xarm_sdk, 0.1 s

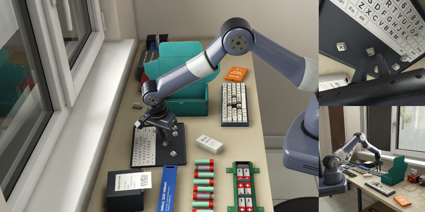R 581 216 38, -2 -22 -98, 99 -10 0, 23. Base. Camera -133 1373 1057, 45 -71 -54, -87 -48 -9
arm.set_servo_cartesian([580.8, 215.7, 38.2, 179.9, 12.8, 84.1])
arm.set_gripper_position(178)
base.move(0.0, 0.0, 0.0)

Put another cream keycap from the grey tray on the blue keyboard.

arm.set_servo_cartesian([580.6, 214.6, 38.7, 179.9, 12.8, 84.1])
base.move(0.1, 0.0, 0.0)
